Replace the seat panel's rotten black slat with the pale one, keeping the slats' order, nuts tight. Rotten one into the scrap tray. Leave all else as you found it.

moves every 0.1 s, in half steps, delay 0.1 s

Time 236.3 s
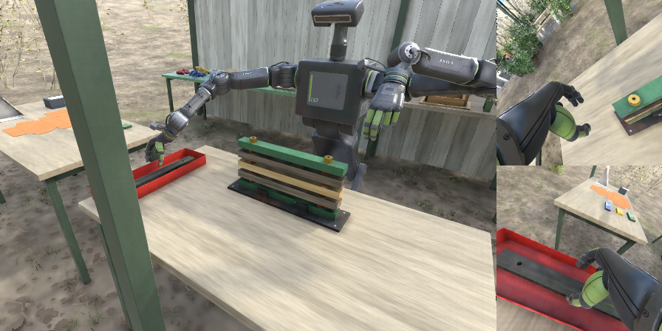C527 R397628525482595475420500559058t515510624i523583625m506584625r490540566l479540559e467559582 L590568443499600501558500581045t515483624i524423625m506422625r490460566l479461560e680536464

R515406519501498501500
R526416536e498460557
R534426551500500500500
R539438557
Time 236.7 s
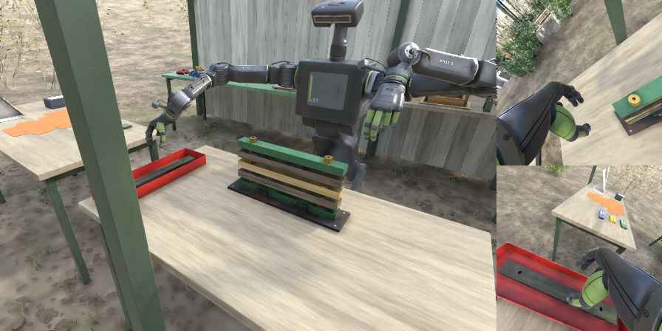C527 R401609531481595475419499559058t515510624i523583625m506584625r490540566l478539560e466550592 L590568443500600501558500581045t515483624i524423625m506422625r490460566l479461560e680536464

R538448552
R528464539
R518476525
R508488512
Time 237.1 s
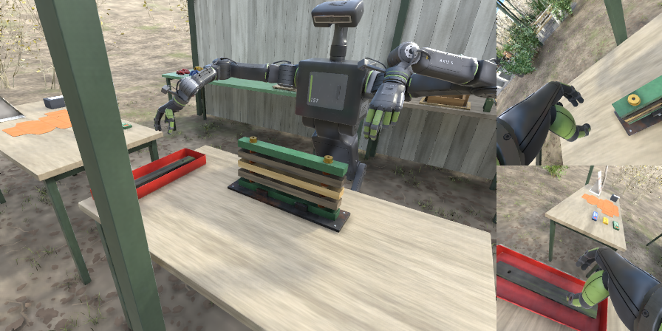C527 R408600541481595475419500559058t515510624i523583625m506584625r490540566l478539560e468547607 L590568443499600501558500581045t515483624i524423625m506422625r490460566l479461560e680536464

hold
hold
hold
hold
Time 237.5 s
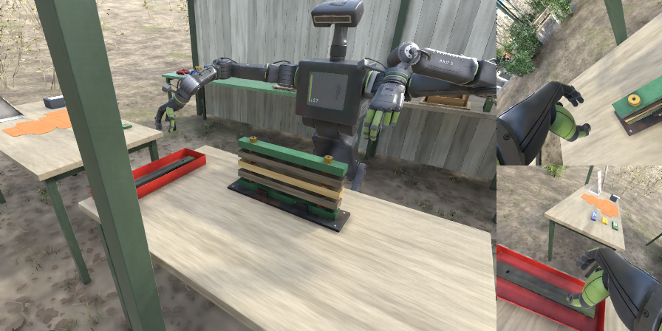C527 R409599541482595475419500559058t515510624i523583625m506584625r490540566l478539560e468547608 L589568443500600501558500581045t515483624i524423625m506422625r490460566l479461560e680536464

hold
hold
hold
hold
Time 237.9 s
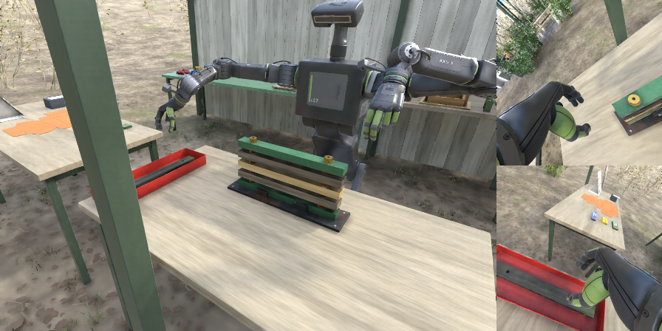C527 R409599541482595475419500559058t515510624i523583625m506584625r490540566l478539560e468547608 L590568443499600501558500581045t515483624i524423625m506422625r490460566l479461560e680536464

hold
hold
hold
hold
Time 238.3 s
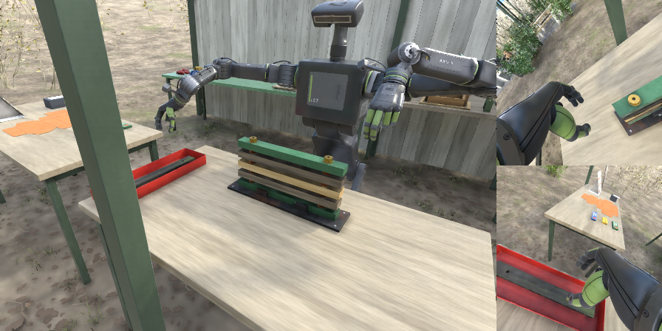C527 R409599541482595475419500559058t515510624i523583625m506584625r490540566l478539560e468547608 L589568443499600501558500581045t515483624i524423625m506422625r490460566l479461560e680536464

done
